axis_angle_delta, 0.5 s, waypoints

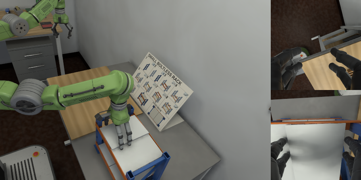R 504 -428 218, 0 -8 -100, 0 100 -8, 122, tips 18 -70 147, 18 68 147, -18 68 147, -18 -68 147. L 521 418 249, 0 0 -100, 92 -40 0, 59, tips 18 38 147, 18 -38 147, -18 -38 147, -18 38 146. Base. Camera 251 -826 872, 46 60 -65, 85 -51 13

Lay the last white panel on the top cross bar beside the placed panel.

right position: 0.9 -0.1 0.7; rotation: 1.00 0.02 -0.01 5.2; gripper: 12.3; thumb: 0.0 0.0 -0.1; index: 0.0 0.1 0.0; middle: 0.0 0.1 0.0; ring: 0.0 -0.2 0.0
left position: 0.0 0.0 0.0; gripper: 5.9; thumb: 0.0 0.0 0.0; index: 0.0 0.0 0.0; middle: 0.0 0.0 0.0; ring: 0.0 0.0 0.0
base: 0.0 0.0 0.0
